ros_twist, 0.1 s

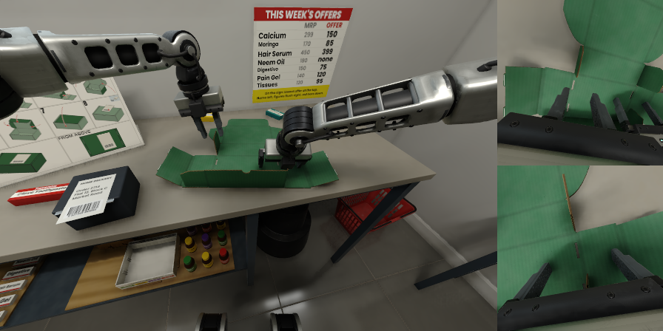R 512 -98 18, 47 0 -88, 0 -100 0, 110. L 551 109 107, 9 -15 -98, 0 -99 15, 39. Base. Head 0 42. Camera 120 0 362, 74 0 -67, 0 -100 0

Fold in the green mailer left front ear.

right_twist: {linear: {x: 0.000, y: 0.000, z: 0.000}, angular: {x: 0.00, y: 0.00, z: 0.00}}
right_gripper: {position: 0.110}
left_twist: {linear: {x: -0.225, y: 0.056, z: 0.001}, angular: {x: 0.21, y: 0.10, z: -0.02}}
left_gripper: {position: 0.000}
cmd_vel: {linear: {x: 0.000, y: 0.000}, angular: {z: 0.00}}
head: {pan: 0.00, tilt: 0.00}
